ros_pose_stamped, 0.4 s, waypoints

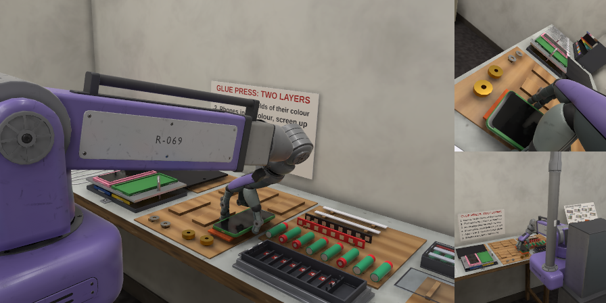R 543 48 831, -4 0 -100, -1 100 0, 76, tips 15 3 122, 24 93 122, 6 93 123, -9 31 79, -19 32 71. Base. Camera -128 -519 1237, 71 65 -27, 68 -73 2
pose: {position: {x: 0.5427, y: 0.0480, z: 0.8314}, orientation: {x: 0.008, y: -1.000, z: -0.002, w: 0.019}}
gripper: {position: 0.0756}
thumb: {thumb_x: 0.0147, thumb_y: 0.0025, thumb_z: 0.1224}
index: {index_x: 0.0237, index_y: 0.0927, index_z: 0.1220}
middle: {middle_x: 0.0060, middle_y: 0.0935, middle_z: 0.1231}
ring: {ring_x: -0.0087, ring_y: 0.0313, ring_z: 0.0786}
little: {little_x: -0.0186, little_y: 0.0321, little_z: 0.0707}
base: {forward: 0.0000, left: 0.0000, turn_left: 0.000}

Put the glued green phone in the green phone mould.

pose: {position: {x: 0.5427, y: 0.0480, z: 0.8315}, orientation: {x: 0.008, y: -1.000, z: -0.002, w: 0.019}}
gripper: {position: 0.0557}
thumb: {thumb_x: 0.0147, thumb_y: 0.0022, thumb_z: 0.1223}
index: {index_x: 0.0237, index_y: 0.0860, index_z: 0.1233}
middle: {middle_x: 0.0060, middle_y: 0.0859, middle_z: 0.1231}
ring: {ring_x: -0.0087, ring_y: 0.0311, ring_z: 0.0782}
little: {little_x: -0.0183, little_y: 0.0324, little_z: 0.0712}
